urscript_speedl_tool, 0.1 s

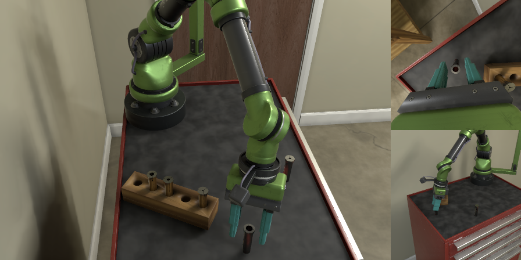R 96 589 443, -7 97 -22, -95 0 30, 43. Camera 651, 0 62 78, 100 0 0

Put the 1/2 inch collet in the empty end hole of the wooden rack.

speedl(in_tool([0.001, -0.001, -0.013, 0.11, 0.63, -0.45]), a=5)
rq_move(138)
